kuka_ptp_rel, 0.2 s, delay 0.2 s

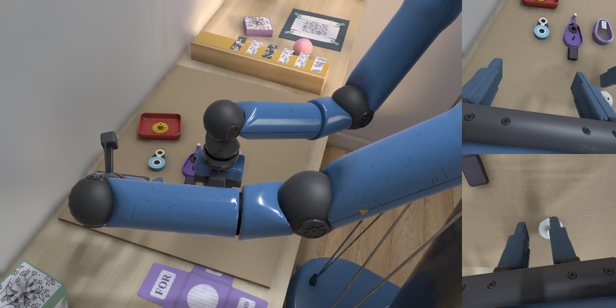R joints -31 22 86 0 -107 -57, 497 31 887, 1 -1 -100, -100 4 -1, 30. L joints 2 43 49 50 -95 88, 665 70 959, -3 -77 -64, -100 4 0, 94. Torso joints 708. Base. Camera 478 656 1629, 0 -72 -69, -99 -7 7

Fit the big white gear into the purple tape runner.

R: PTP_REL {A1 -0.24, A2 -0.07, A3 0.10, A4 -0.02, A5 -0.04, A6 0.24}
L: PTP_REL {A1 0.03, A2 -0.07, A3 0.14, A4 0.02, A5 -0.06, A6 0.03}
